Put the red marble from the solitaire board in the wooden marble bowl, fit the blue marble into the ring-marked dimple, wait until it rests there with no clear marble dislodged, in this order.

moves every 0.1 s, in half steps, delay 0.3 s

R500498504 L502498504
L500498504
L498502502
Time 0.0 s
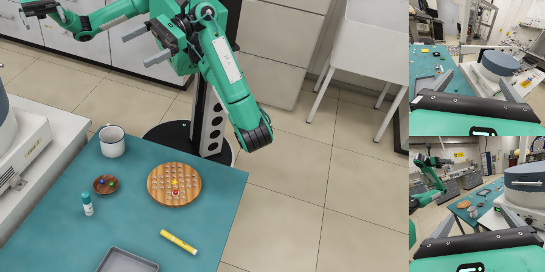C545 R377670548548515413412502452110e376732651 L464634460420523444442493581110e553693453

L496508498
L494516497502502498500
L491522493504502496500e502516502
L491530491506502495500e502522504
L491536489506502495500e500532504
L488544485508502495500e499536506
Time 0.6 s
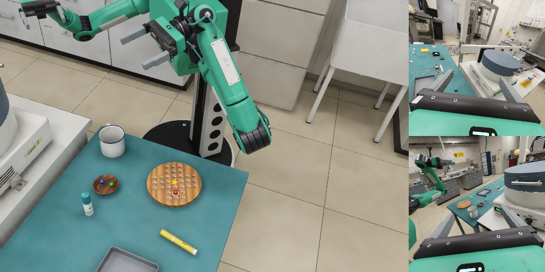C545 R377670548548515413412502452110e376732651 L463636459420523445442493581110e552695452

L488552483509502493500e503540508
L490560481509502493500e509544513
L496564478509500493500e512550517
L500570476509498491500e514552519
L503576474511498491500e521552524
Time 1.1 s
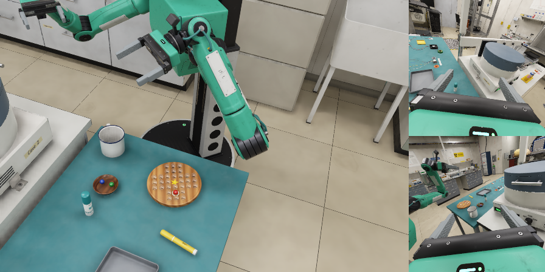C545 R377670548548515413412502452110e376732651 L460647455420531448443491582110e552703454

L509582473511496491500e531552531
L517586472511494489500e534550535
L523588474511494489500e538546540
L532588475513492489500e545542544
L540586476511490487500e549536547
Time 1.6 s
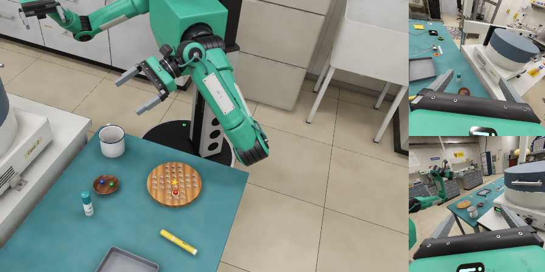C545 R377670548548515413412502452110e376732651 L460667448423541451442487580110e557717460

L546584477509490485500e551530549
L552582479509490485500e555522551
L557578482509488485500e558516553
L561572484507488485500e556508553
L563564486507488485500e556502553
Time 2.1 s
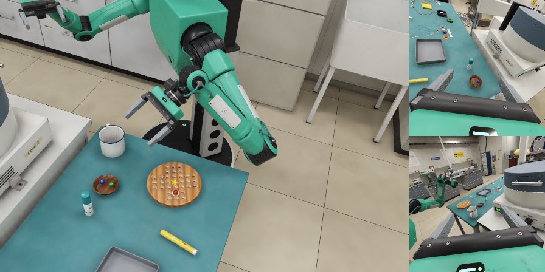C545 R377670548548515413412502452110e376732651 L468690440432554450435487575110e569728472

L563558490505488485500e553498551
L561550492503490486500e549490547
L560542494503490486500e544488542
L556534494503490486500e538486534
L548528497503492488500e531486529
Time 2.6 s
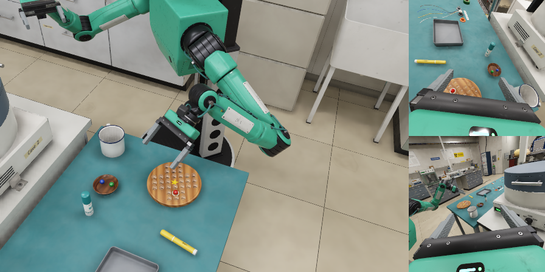C545 R377670548548515413412502452110e376732651 L484709436445565448426491567110e583731487

L540522500501494490500e527486527
L534516501499496492500e523488524
L524510502499496494500e516490515
L514504501e509494505
L506500501
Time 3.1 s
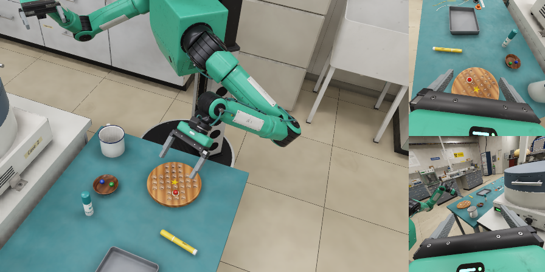C545 R377670548548515413412502452110e376732651 L497719434456572446421498561110e593728497

hold
hold
hold
hold
L500496504
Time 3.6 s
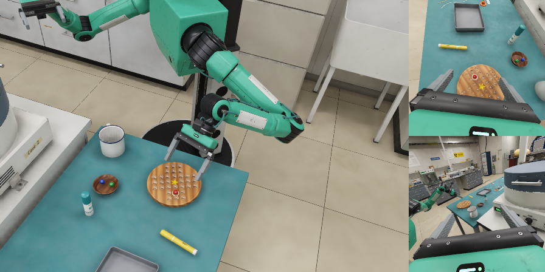C545 R377670548548515413412502452110e376732651 L500720434459573445420500560110e595727499

L501494506
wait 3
L497516494500500500460
L493534487500500500460
L490550483500500500460
L490556481500500500460
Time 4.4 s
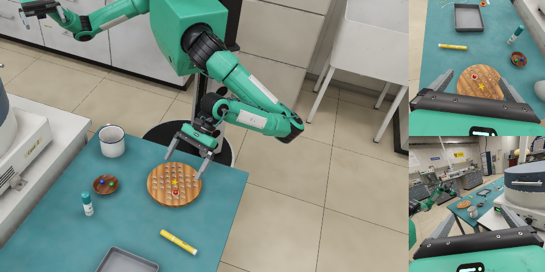C545 R377670548548515413412502452110e376732651 L500720434459573445420500560110e595727499

L492552485500500500463
L493540491
L496520498
hold
hold
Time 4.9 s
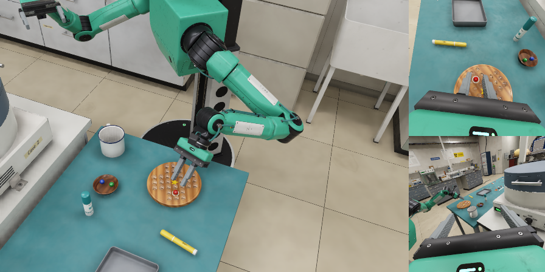C545 R377670548548515413412502452110e376732651 L498732429460573445420500559021e595729501

L502496502
hold
hold
L498510500
L494520497
L494522499
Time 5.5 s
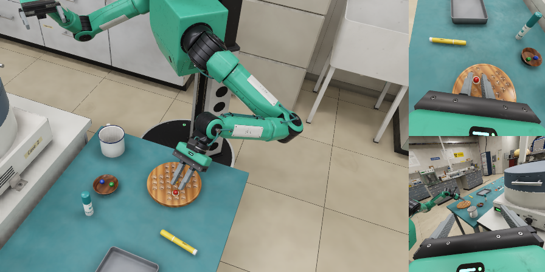C545 R377670548548515413412502452110e376732651 L497735429459573445420500559021e595729502

L498516500
L500512502
L500508502
L500504502
hold
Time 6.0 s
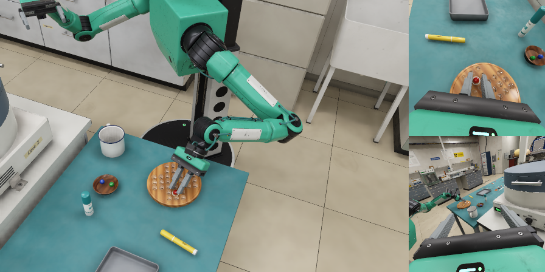C545 R377670548548515413412502452110e376732651 L496740428460573445420500559021e595730502

hold
L502498504500500500496
hold
L500498502500500500496
L500498502
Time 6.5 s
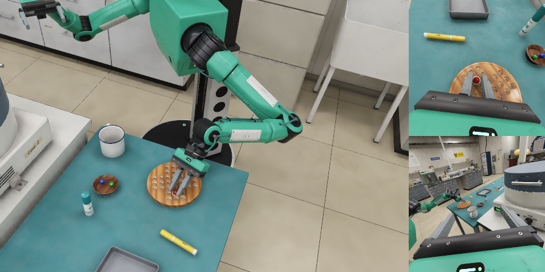C545 R377670548548515413412502452110e376732651 L496741428460573445420500559020e595730502

L500498502500500500496
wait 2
L500476502
L498456502500498500500
L482450506502492500500
L461460508506486497500
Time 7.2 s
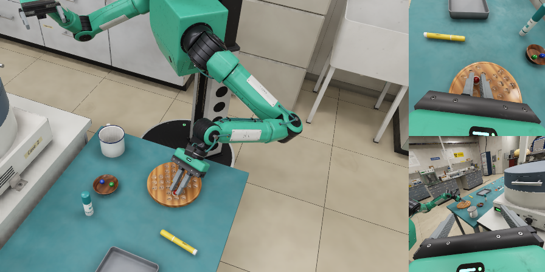C545 R377670548548515413412502452110e376732651 L496741428460573445420500559015e595730502

L433480509510480495500
L413498511514474495500
L405506514516470494500
L405508516516470494500
L407508517514470495500
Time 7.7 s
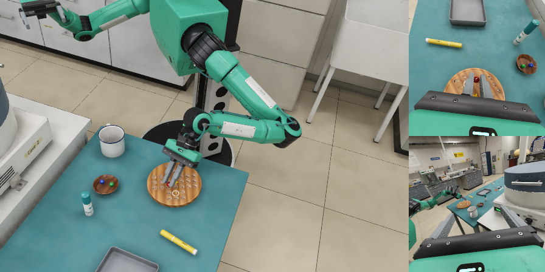C545 R377670548548515413412502452110e376732651 L488732429466576445414499552015e589724488

L415506517514472495500
L431504513512476495500
R502498504 L451502511510484497500
L475500509506492499500
L492498505
